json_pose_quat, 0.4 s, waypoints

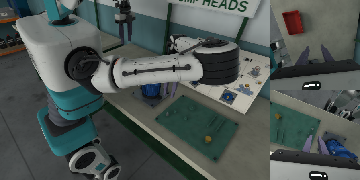R 404 -251 122, 1 0 -100, -31 95 0, 26. L 488 216 219, 0 0 -100, 99 12 0, 52. Base. Camera -102 -614 625, 49 61 -63, 78 -62 1
{"right": {"position": [0.404, -0.251, 0.122], "rotation": [0.003, -0.156, 0.988, -0.001], "gripper": 0.026}, "left": {"position": [0.488, 0.216, 0.219], "rotation": [0.003, 0.664, 0.747, 0.000], "gripper": 0.052}, "base": [0.000, 0.000, 0.000]}

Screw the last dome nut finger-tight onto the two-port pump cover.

{"right": {"position": [0.389, -0.275, 0.044], "rotation": [0.002, -0.297, 0.955, -0.001]}}
